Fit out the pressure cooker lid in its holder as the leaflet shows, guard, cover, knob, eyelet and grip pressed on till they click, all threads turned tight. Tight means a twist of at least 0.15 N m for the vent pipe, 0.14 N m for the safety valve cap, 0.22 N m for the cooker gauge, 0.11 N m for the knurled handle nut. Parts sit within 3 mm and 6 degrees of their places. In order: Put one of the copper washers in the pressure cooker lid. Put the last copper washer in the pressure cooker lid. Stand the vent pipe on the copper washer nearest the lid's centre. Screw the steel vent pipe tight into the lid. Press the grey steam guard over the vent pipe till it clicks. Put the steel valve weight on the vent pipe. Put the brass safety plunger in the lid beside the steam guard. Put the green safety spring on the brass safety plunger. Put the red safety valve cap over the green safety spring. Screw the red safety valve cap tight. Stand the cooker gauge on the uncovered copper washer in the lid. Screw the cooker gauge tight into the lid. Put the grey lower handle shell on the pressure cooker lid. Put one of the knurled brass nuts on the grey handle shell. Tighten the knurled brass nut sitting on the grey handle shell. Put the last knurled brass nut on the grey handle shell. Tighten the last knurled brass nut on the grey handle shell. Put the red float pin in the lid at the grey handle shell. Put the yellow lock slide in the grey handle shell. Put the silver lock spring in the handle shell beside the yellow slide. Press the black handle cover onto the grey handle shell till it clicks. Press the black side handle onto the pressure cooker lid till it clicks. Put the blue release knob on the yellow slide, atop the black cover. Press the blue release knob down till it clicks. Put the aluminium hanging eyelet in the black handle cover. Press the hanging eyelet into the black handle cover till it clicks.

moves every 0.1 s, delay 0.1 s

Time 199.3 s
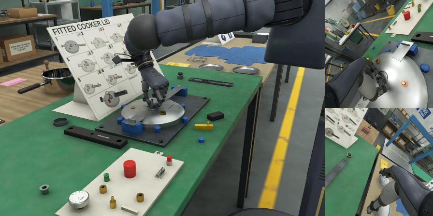C523 R596552627500600500418500557096t515488623i521606624m504606625r487607622l472604602e693513594 L493603494500600500436500577007t523469606i518438608m507455562r490457556l478458551e491531443

Lt493480489i504520486
hold
L500500500500500500500
hold
hold
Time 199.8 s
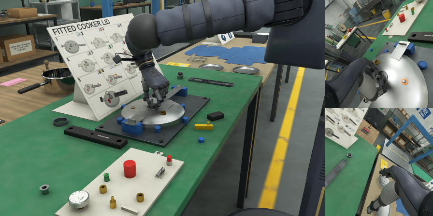C523 R595552627500600500418500557096t515488623i521606624m504606625r487607622l472604602e693513594 L494603494501600500439501579008t523469607i518438608m507455562r490457556l478458551e491531443

hold
Lt494483491i503518488
Lt496493497i501508496
Lt500501500i499500500
Lt500502500i500498500
Lt500504501i500496500
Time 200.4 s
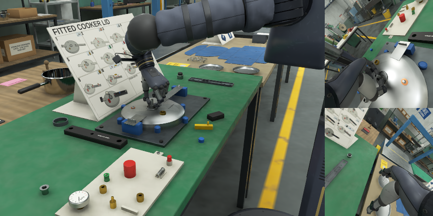C523 R595552627500600500418500557096t515488623i521606624m504606625r487607622l472604602e693513594 L494603494501600500439501579008t523470607i518438608m507455562r490457556l478458551e491531443

Lt500504501i500496500
Lt500502500
Lt497500499m500501505r500502504l501502503
Lt496500499m500502507r500501503l501503504
Lt496500499m500501508r500502507l500501504
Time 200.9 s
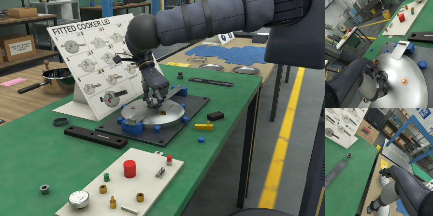C523 R595552627500600500418500557096t515488623i521606624m504606625r487607622l472604602e693513594 L493603494501600500440501580013t522473607i518434608m507456565r490459558l479459552e491531444

Lt497500500m499500506r500501504l500501502
Lm499500505l500500502
Lr500500502
Ll500500502
L500495499500500501500r500500502
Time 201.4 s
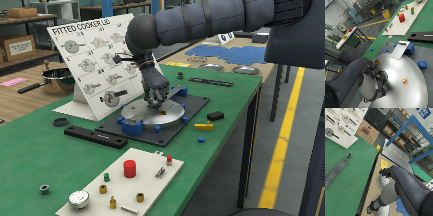C523 R595552627500600500418500557096t515488623i521606624m504606625r487607622l472604602e693513594 L493603494501600500440501580013t518473607i518434608m506457574r490460563l478460556e491531444

L499488499500501501500r500500502l500500502
L499483499r500500502e498488497
L500480499e497482498
L500482500l501500501e497483500
L500487500
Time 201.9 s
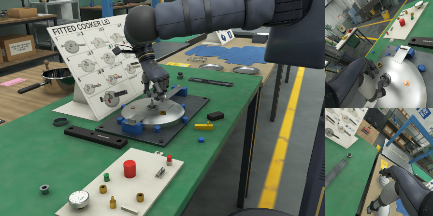C523 R595552627500600500418500557096t515488623i521606624m504606625r487607622l472604602e693513594 L493595493500600500440500580013t518473607i518434608m506457574r490460566l478460559e490526443

L500492500
Ll500501501
hold
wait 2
Lt500501503i499497504m500500503
Lt500510511i499487513m499497518
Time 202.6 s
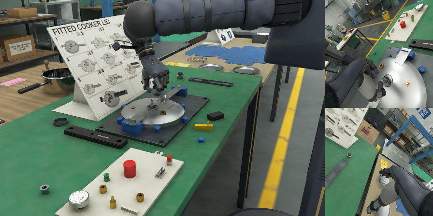C523 R595552627500600500418500557096t515488623i521606624m504606625r487607622l472604602e693514594 L493592493500600500440500580013t518473607i518434608m506457574r490460566l479461560e490523442

Lt502524517i501472517m499481539
Lt498533513i504468510m500448545
Lt500528505i506477502m501446532
Lt497515500i505492500m501460512
Lt498507498i503496499m501480500
